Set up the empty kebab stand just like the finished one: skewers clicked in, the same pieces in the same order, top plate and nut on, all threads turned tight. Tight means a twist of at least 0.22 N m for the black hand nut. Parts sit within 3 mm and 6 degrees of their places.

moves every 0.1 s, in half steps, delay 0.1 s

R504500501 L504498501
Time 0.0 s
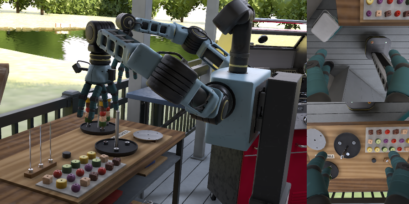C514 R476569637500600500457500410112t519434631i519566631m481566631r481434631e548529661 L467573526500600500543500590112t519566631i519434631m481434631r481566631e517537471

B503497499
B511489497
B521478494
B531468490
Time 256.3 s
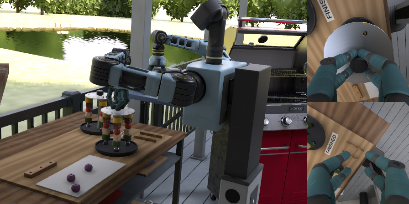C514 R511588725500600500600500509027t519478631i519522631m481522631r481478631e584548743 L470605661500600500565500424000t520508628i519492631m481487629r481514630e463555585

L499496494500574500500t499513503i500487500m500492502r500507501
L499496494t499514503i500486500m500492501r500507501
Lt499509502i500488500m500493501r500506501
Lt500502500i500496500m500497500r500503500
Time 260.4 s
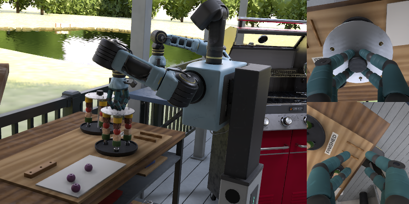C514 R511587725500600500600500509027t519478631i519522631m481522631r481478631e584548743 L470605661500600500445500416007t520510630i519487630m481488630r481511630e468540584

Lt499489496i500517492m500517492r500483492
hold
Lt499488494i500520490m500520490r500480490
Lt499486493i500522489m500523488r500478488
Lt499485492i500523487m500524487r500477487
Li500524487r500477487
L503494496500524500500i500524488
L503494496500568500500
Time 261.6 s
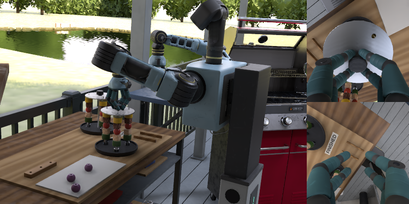C514 R511587725500600500600500509027t519478631i519522631m481522631r481478631e584548743 L470605661500600500413500451005t520509629i519488630m481489630r481511630e467542584

L503494494500646500500
L503494494500646500500
L503494494500646500500e497512504
L503494494500646500500
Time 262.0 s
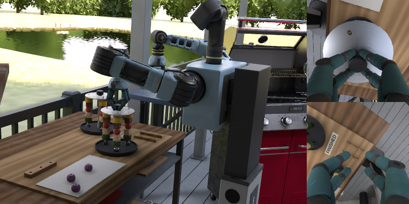C514 R511588725500600500600500509027t519478631i519522631m481522631r481478631e584548743 L470605661501600500405501530005t520509629i519488630m481490630r481511630e465546584

L503494494502646500500
L501494496502646500500
L501494496502644500500
L501494496500644502500
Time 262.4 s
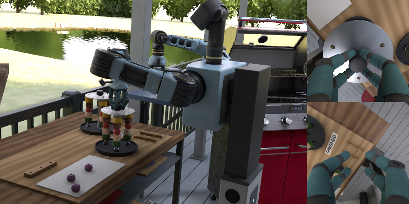C514 R511588725500600500600500509027t519478631i519522631m481522631r481478631e584548743 L470606661501600500457501590005t520509629i519488630m481490629r481511630e465548584

L501494496500644502500t498486493i501522488m501522488r501476487
L501494496500646500500
L501494496502646500500e498508500
L501494496502646498500i501522488m501522488r501477487
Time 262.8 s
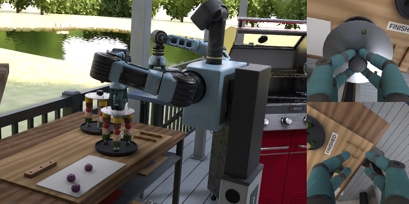C514 R511587725500600500600500509027t519478631i519522631m481522631r481478631e584548743 L470606661500600499536501593005t520509629i519488630m481490630r481510630e464551585

L501494496502646500500i501522488m501522488r501477487
L501494496500646500500i501522488m501522488r501477487
L503494496500636500500i501522488m501522488r501476487
L503494496500616500500i501522488m501522488r501476487
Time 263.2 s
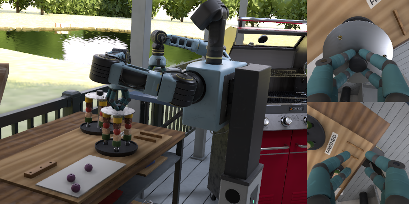C514 R511587725500600500600500509027t519478631i519522631m481522631r481478631e584548743 L470606661500600500593500537005t520509629i519488630m481490629r481511630e464553584

L503494496500600500500i502522488m501522487r501477487
L503494496500590500500t497486493i502522488m502522487r502477487
L503494496500586500500i502522488m502522487r502477487
L503494496500586498500t498487494i502520490m502520489r502479489e500500500
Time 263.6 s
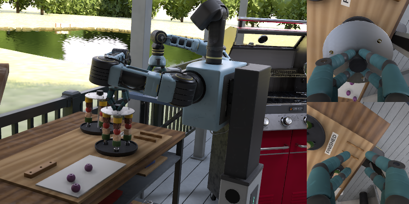C514 R511588725500600500600500509027t519478631i519522631m481522631r481478631e584548743 L470606661499600500597501476005t520509629i519488630m481490629r481510630e464554584

L503494496500586498500t498486493i502522488m502523487r502477487
L503494496500586500500i502522488m502523487r502477487
L503494496500584500500i502522488m502523487r502477487
L503494496500584500500i502522488m502523487r502477487
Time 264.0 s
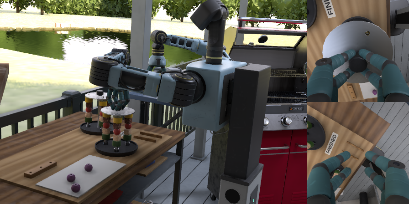C514 R511587725500600500600500509027t519478631i519522631m481522631r481478631e584548743 L470606661500600500575500434005t520509630i519488630m481490630r481510630e463555584

L503494496500584500500i502522488m502523487r502477487
L503494496500586500500t498488495i502519491m502519490r502480490
L503494496500572500500t498491496i502515493m502516492r502484492
L503494496500546500500t498489495i502518492m502518491r502481491
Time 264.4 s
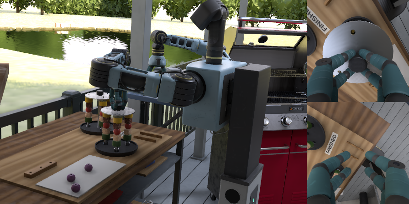C514 R511587725500600500600500509027t519478631i519522631m481522631r481478631e584548743 L470606661500600500536500407005t520509630i519488630m481489630r481510630e463556584

Lt498487494i502521490m502521489r502479489
Lt498490496i502516493m502516492r502484492
Lt498489495i502518491m502518491r502481491
Lt498487494i502521490m502521489r502479489
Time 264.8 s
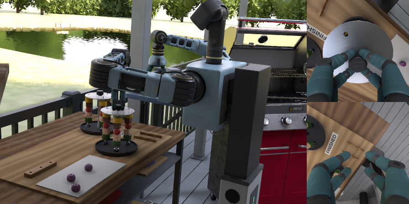C514 R511587725500600500600500509027t519478631i519522631m481522631r481478631e584548743 L470606661500600500517500401006t520509630i519487630m481489630r481511630e463556584

L503494496t499489495i502517492m502517491r502483491
Lt499496499i501506498m501506498r501494498
Lt500501500i500499500m500499500r500501500
Lt500503500i500497500m500497500r500503500
Lt500505500i500496500m500496500r500505500
Lt499511500i500491500m500491500r500509500
Lt498512500i500490500m500490500r500510500
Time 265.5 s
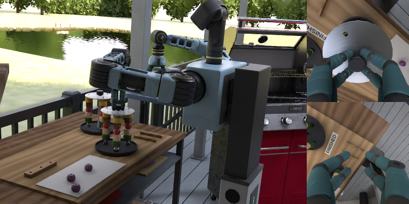C514 R511587725500600500600500509027t519478631i519522631m481522631r481478631e584548743 L470605661500600500517500401012t520512630i519484631m481486630r481514630e463556584

Li500491500m500490500r500507500
Lt499502500i500499500m500496500r500502500
Li500503500m500501500
hold
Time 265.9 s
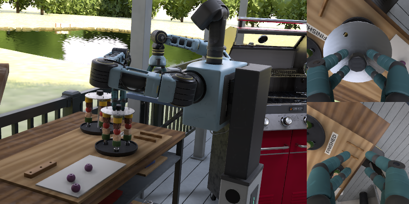C514 R511587725500600500600500509027t519478631i519522631m481522631r481478631e584548743 L470605661500600500517500401033t519524630i519475631m481476631r481523631e463556584

Lt500499501
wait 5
L500500498
L500502498
hold
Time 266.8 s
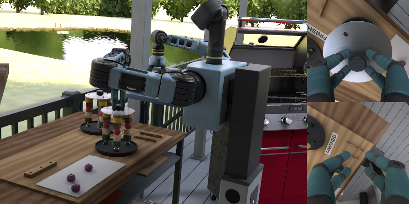C514 R511587725500600500600500509027t519478631i519522631m481522631r481478631e584548743 L470605661500600500517500401028t519522631i519478631m481478630r481522631e463556584

hold
hold
L500498498500458500500
L500498498500416500500
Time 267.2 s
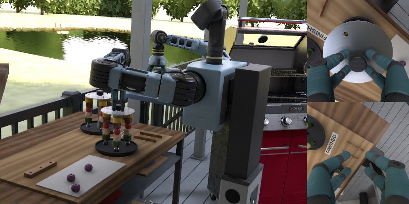C514 R511587725500600500600500509027t519478631i519522631m481522631r481478631e584548743 L470605661500600500517500402028t519522631i519478631m481478630r481522631e463556585

L500498498500380500500e502488500
L503498496500368500500
L503498496500364500500
L501498496502364500500t500495500i500504501m500504501r500496501
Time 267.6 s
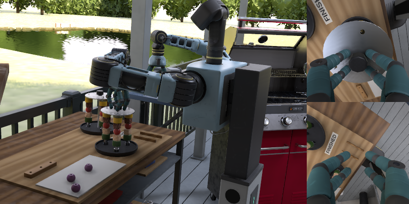C514 R511587725500600500600500509027t519478631i519522631m481522631r481478631e584548743 L470605661500600500572500431028t519522631i519478631m481478630r481522631e463555585

L500500498502364500500
L500498498500364500500t500494500i500505500m500504500r500496500
L502498498500364500500t500494500i500506500m500505500r500495500
L503498496500372500500t500494500i500506500m500505500r500494500e502488500
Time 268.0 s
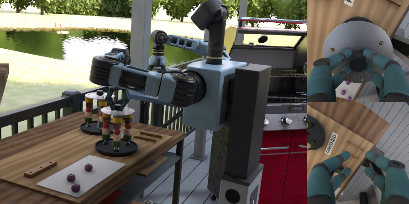C514 R511587725500600500600500509027t519478631i519522631m481522631r481478631e584548743 L470605661500600500600500501018t519517631i519483631m481482631r481518631e464554584

L501498496500406502500t500500499i500506500m500505500
Li500506500m500500499r500500499
L501500496500480500500i500507499m500499499r500500499
Li500508499
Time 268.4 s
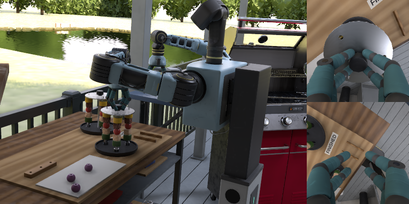C514 R511587725500600500600500509027t519478631i519522631m481522631r481478631e584548743 L470605661500600499588501548013t519516631i519487632m481484631r481517632e464552584

Li500508499
Li500506498
L505500497500514500500t500493498i500514494m500511497r500488496
L505500497500536500500t500486494i500523487m500521491r500478490
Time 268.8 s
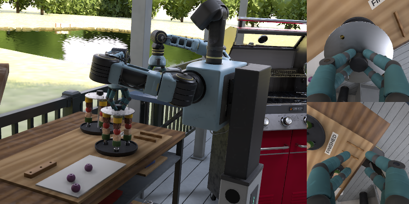C514 R511587725500600500600500509027t519478631i519522631m481522631r481478631e584548743 L469605661500600500587500549012t519517631i519489633m481483631r481518631e464552584

L505500497500558500500t500483492i500529482m500525487r500471485
L503498496500572500500m500522488r500473486
L505496497500578500500t499486494i500527484m500521489r500475487
L505496497500580500500m500520490
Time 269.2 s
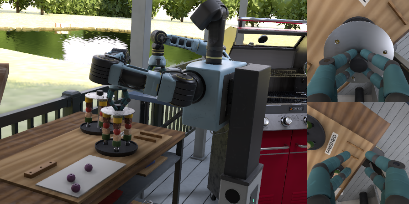C514 R510587725500600500600500509027t519478631i519522631m481522631r481478631e584548743 L469606661500600500598501521005t520512629i519491631m481490629r481514630e464553584

L505496497500580500500
L505496497500580498500
L503496496500580498500
L503496496500580498500
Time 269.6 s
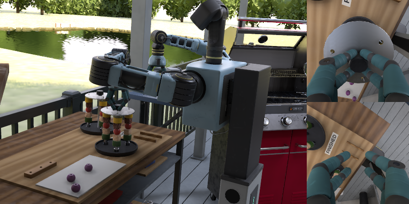C514 R511587725500600500600500509027t519478631i519522631m481522631r481478631e584548743 L470606661500600499598500478004t520511629i519491631m481490629r481513630e464554585

L503496496502572500500i500527484m500521489
L503498496500482500500
L503498496500460500500
hold
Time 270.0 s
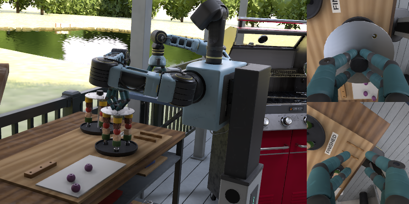C514 R511587725500600500600500509027t519478631i519522631m481522631r481478631e584548743 L469606661500600500591500459004t520511629i519491631m481491629r481513630e463555584

hold
hold
L503498496500512500500
L503498496500526500500
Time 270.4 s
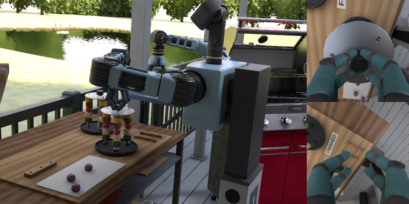C514 R511587725500600500600500509027t519478631i519522631m481522631r481478631e584548743 L469606661500600500595500469004t520511629i519492631m481491629r481512630e463555585

L503498496500538500500
L503498496500540500500
L503498496500530500500
hold
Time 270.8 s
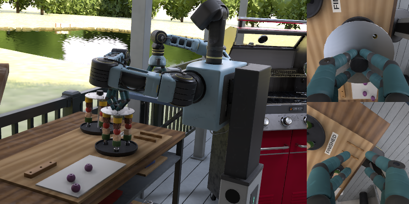C514 R511587725500600500600500509027t519478631i519522631m481522631r481478631e584548743 L469606661499600500588501452004t520511629i519491631m481491629r481513630e463556585

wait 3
Lt499489495i500524486m500516491r500478489
Lt499499499i500509494m500504497r500491496
Lt499511502i500490500m500489502r500507501
Lt499515502i500484500m500483502r500513501
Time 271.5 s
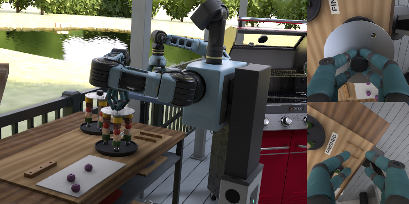C514 R511587725500600500600500509027t519478631i519522631m481522631r481478631e584548743 L469606661499600500586501449005t521511629i519490631m481491629r481513630e463556585

Lt499516502i500483500m500482502r500514501
Lt498509501i500487500m500486502
Lt499502500i500495500m500495501r500503500
Lt499499500i500501500m500500501
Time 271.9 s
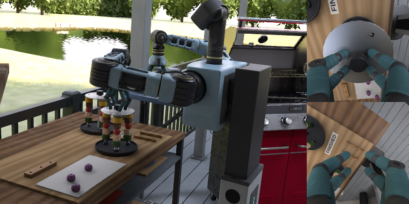C514 R511587725500600500600500509027t519478631i519522631m481522631r481478631e584548743 L470606661499600500585500448037t519527631i519474631m481474631r481526631e463556585

L503484496i500502500m500502500
L503460496500498500500
L498436484500492500500
L493422465500486500500
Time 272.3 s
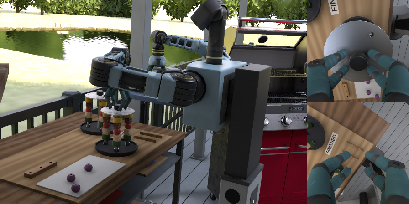C514 R511587725500600500600500509027t519478631i519522631m481522631r481478631e584548743 L470604661500600500585500448036t518526631i519474631m481474631r481526631e463555585

L486426433500480500500
L480440404500474500500e500476415
L475458381500470500500
L473468371498468500500
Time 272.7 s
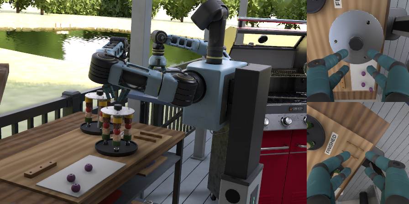C514 R511587725500600500600500509027t519478631i519522631m481522631r481478631e584548743 L468592653499600500590501456036t518526631i519474631m481474631r481526631e463550577

L473472367498468500500
L473472367498470500500
L473472369498468500500
L473472369498468500500
